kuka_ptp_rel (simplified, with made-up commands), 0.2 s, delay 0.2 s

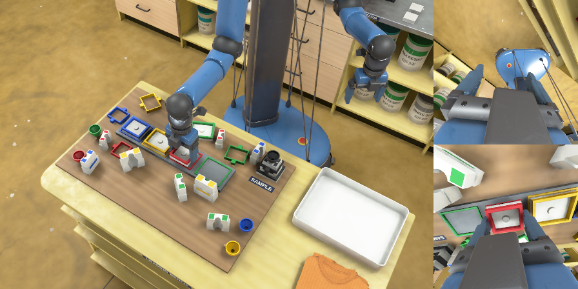R joints 42 3 98 -1 -101 6, 357 -469 63, -1 -1 -100, -75 -66 1, 71. L joints -10 -15 124 0 -109 -1, 330 172 107, 0 0 -100, -19 -98 0, 94. Torso joints 668. Base. Camera 1173 -580 1188, -58 16 -80, 27 96 0

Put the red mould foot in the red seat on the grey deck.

R: PTP_REL {A1 0.05, A2 -0.11, A3 0.17, A4 0.01, A5 -0.05, A6 -0.05}
R: GRIP(64.9)
L: PTP_REL {A1 0.00, A2 -0.04, A3 0.06, A4 0.00, A5 0.00, A6 0.00}
